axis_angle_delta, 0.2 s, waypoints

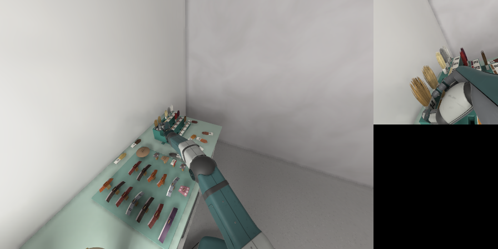R 576 723 122, -2 93 -36, 100 2 0, 18, tips 15 24 124, 15 69 126, 7 44 66. Base. Head 26 39. Camera 17 210 731, 70 34 -63, 43 -90 0

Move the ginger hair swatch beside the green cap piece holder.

position: 0.0 0.0 0.0; gripper: 1.9; thumb: 0.0 -0.1 0.0; index: 0.0 0.1 0.0; middle: 0.0 0.0 0.6
base: 0.0 0.0 0.0
